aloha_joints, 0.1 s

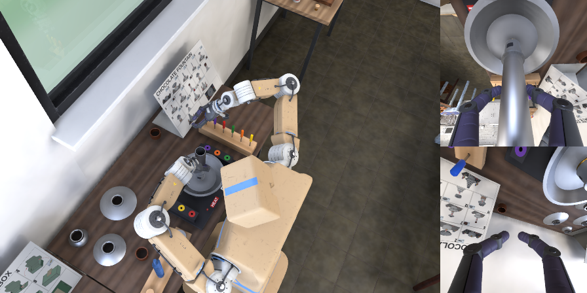R joints 129 65 -99 123 -69 3 38, 453 -301 267, 58 27 -77, -42 91 0, 14, tips 0 -16 146, 0 15 146. L joints 120 -4 -101 92 -38 18 22, 337 -150 225, 0 -59 -81, 100 0 0, 37, tips 0 27 145, 0 -26 146. Torso joints 434. Base. Camera -33 489 1647, 20 -46 -87, -87 -48 5
[2.101, -0.069, -1.767, 1.604, -0.661, 0.314, 0.381, 0.29, 0.000, 0.027, 0.145, 0.000, -0.026, 0.146, 2.249, 1.140, -1.730, 2.155, -1.197, 0.049, 0.656, 0.11, 0.000, -0.016, 0.146, 0.000, 0.015, 0.146, 0.434, 0.000, 0.000, 0.000]

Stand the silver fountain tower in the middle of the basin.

[2.103, -0.073, -1.762, 1.610, -0.662, 0.310, 0.389, 0.18, 0.000, 0.005, 0.137, 0.000, 0.005, 0.134, 2.260, 1.124, -1.726, 2.144, -1.212, 0.076, 0.637, 0.17, 0.000, -0.021, 0.146, 0.000, 0.020, 0.146, 0.434, 0.000, 0.000, 0.000]
